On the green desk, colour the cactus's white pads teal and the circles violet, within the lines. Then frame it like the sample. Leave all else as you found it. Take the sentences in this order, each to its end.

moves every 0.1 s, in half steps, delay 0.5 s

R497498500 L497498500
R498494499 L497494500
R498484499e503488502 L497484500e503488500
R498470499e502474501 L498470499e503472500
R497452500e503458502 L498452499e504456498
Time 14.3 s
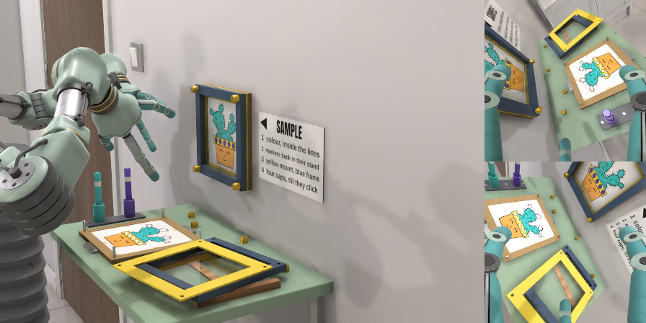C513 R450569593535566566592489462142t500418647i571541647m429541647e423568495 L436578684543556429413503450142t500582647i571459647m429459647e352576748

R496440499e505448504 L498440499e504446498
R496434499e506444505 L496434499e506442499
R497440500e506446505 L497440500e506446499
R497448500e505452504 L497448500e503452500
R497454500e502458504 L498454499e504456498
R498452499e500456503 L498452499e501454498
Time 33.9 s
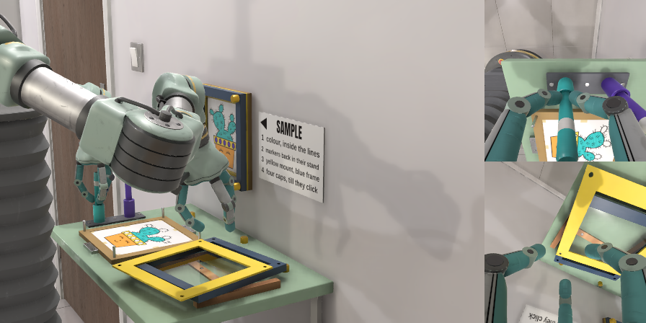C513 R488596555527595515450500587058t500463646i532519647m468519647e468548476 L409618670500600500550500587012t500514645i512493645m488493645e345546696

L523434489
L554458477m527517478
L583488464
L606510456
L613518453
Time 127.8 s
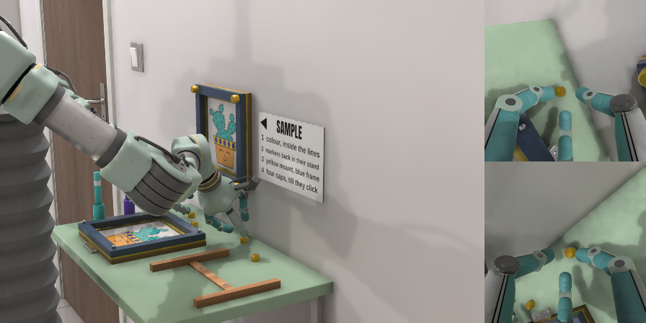C513 R496624629540579546449561440032t500476647i521512647m480512646e462572532 L461625677556568547553427543032t500524647i521488647m479488647e376553685

R509518511 L513516512
R504510505 L508508506
R502502501
hold
Rt500504500i496499500m503499500 Lt500495499i497501500m503502500
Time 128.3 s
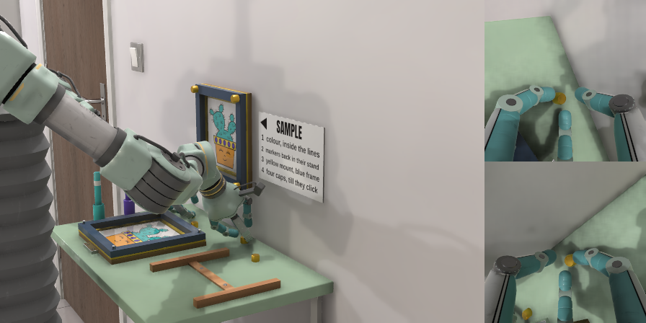C513 R499628632539579547450562439027t500478646i518511646m482510646e461572534 L465629680556568547553427543031t500523647i520488647m480488647e378554683

Rt500505500i496498500m504498500 Li496502500m504502500
Rt500505500i496498500 Lt500495500m504502500
Rt500505500i496498500m504498500 Lt500496500i496501500m504502500
Rt500504500i496499500m504498500 Lt500496500i496501500m504502500
Rt500501499i497500499m502500499 Lt500499499i498500499m502500499
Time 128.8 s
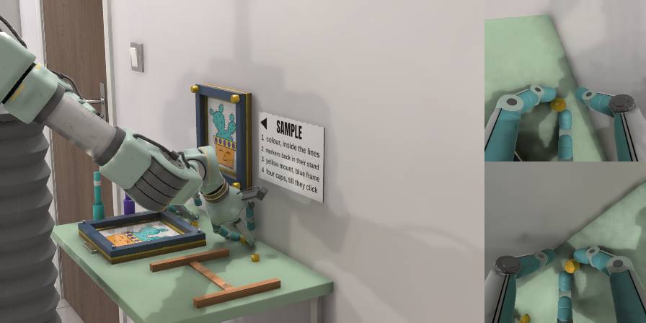C513 R500630633539579548450562439029t500477647i520510646m480511646e461572537 L466630681556568547553427543030t500523647i520489646m481489646e380554682

Rt500503498i494497497m506498497 Lt500497498i494502497m506502497
R498496499t500505497i491496495m509496495 Lt500495497i491504495m509504495
Ri491496495
Lm509504496
hold
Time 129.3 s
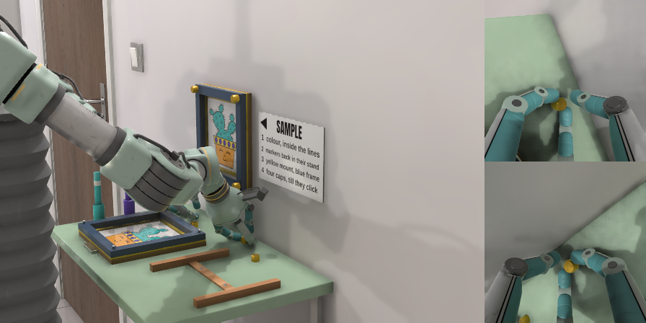C513 R500631633539579548450562439017t500485647i515508647m484508647e461572537 L466631681556568547553427543018t500515646i516492647m485492647e380555682

hold
hold
hold
R493488493 L491488491
R489476485e499504487 L482476484
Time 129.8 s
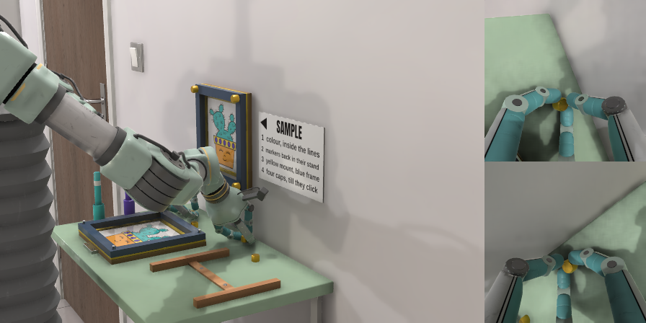C513 R500631633539579548450562439012t500489644i514505645m485506645e461572537 L466631681556568547553427543013t500511643i515494645m486494645e380555682

R479460475e504504474 L470460473
R472446467 L460450466
R468438462 L454444462
R464436461 L452442460500498500500
R455444467500498500500 L456448466500492500500
R442456478500494500500 L458460472500484500500
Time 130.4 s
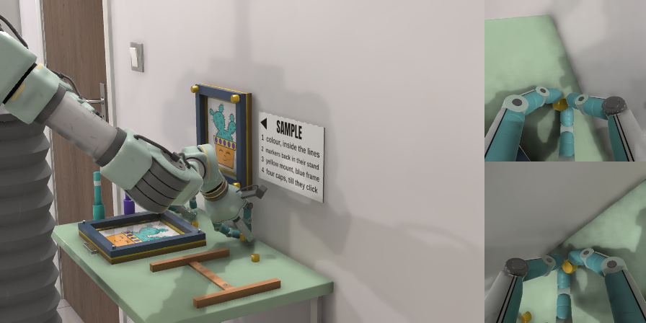C513 R499629632539579548450562439012t500489644i514505645m485506645e461572536 L465629680556568547553427544012t500511643i515494645m486495645e379554683

R428478497500484500500 L465478484500472500500
R421498514500478500500 L473490493500462500500e521524478
R424514524499476502500 L481502499500456500500
R436518523499480502500 L486508502500456500500
R458520514500486500500 L489514505500468500500
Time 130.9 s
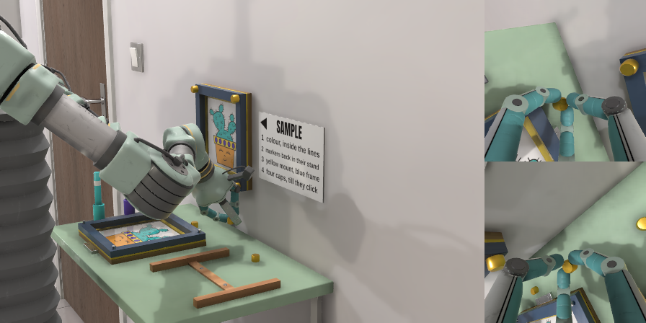C513 R491616625539578548450562439012t500489644i514505645m485506645e463572527 L455618672555568548552427545012t500511643i515494645m486495645e373552687

R474518508 L490516503
L493512503
R494502501
hold
hold
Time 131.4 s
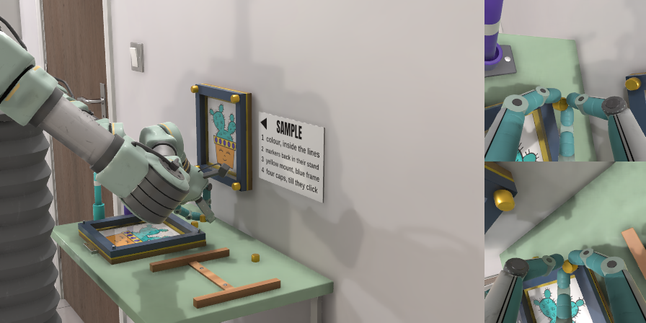C513 R476617628532579553460561432012t500489644i514505645m485506645e461574526 L450617672540569561537427558012t500511643i515494645m486495645e376557682

hold
R502502497 L501502498
R504508498499502502500 L502508497502498501500
R504514498 L501514498
R503516500 L500514497
R501514498 L498512499
R500512497 L497510498
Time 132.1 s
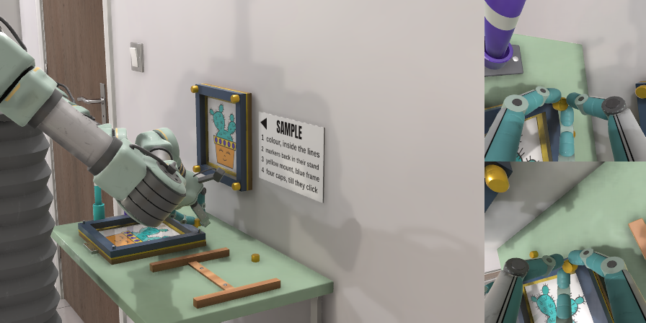C513 R474620629531579554461562432012t500489644i514505645m485506645e460576527 L449620673537568563534427559012t500511643i515494645m486495645e377560681

hold
L498502499
hold
hold
hold
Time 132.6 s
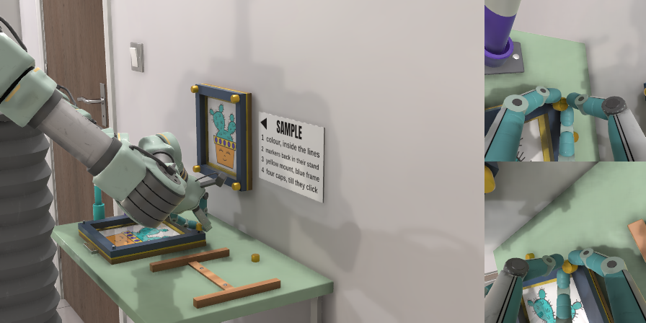C513 R475622629530579553460561432012t500489644i514505645m485506645e460576527 L449623673536568564534427559012t500511643i516494645m486495645e378561679

hold
L500498500
L499498502
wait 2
Ri496499499m504499499 Li496501498m504501498
Ri500500501m501500500 Li500501500m501500500
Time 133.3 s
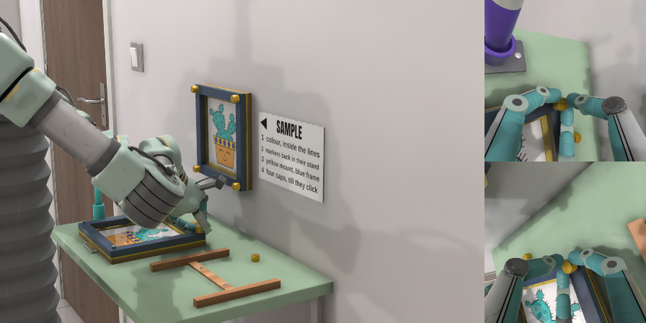C513 R475624629530579553460561432012t500489644i514505645m485505645e459576527 L449624672536568564534427559012t500510643i516495645m486495645e378562679

Rt500498500i501501500m499501500 Lt500502500i501499500m499499500
Rt500497500i502502499m498502499 Lt500503500i502498500m498499500
Rt500496500i503502499m498502499 Lt500504500i503498500m498498500
Rm498502500 Li502499500
Lt500502500i501500500m498499500
